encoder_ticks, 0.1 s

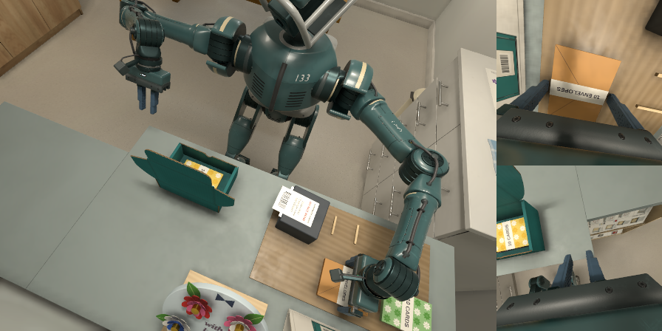R joints 117 87 -84 134 96 -96 46, 350 -335 124, 41 0 -91, 0 -100 1, 26. L joints 102 43 -101 58 99 -92 -76, 582 374 30, 1 0 -100, -100 -1 -1, 110. Torso joints 260. Base. Camera 741 75 741, -47 -9 -88, -37 93 10
3380,3043,1091,3571,3140,952,2577,26,3209,2540,901,2707,3171,1002,1186,110,260,0,0,2048

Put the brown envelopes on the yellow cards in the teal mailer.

3380,3043,1091,3570,3140,951,2577,26,3206,2541,900,2708,3170,1005,1187,103,260,0,0,2048
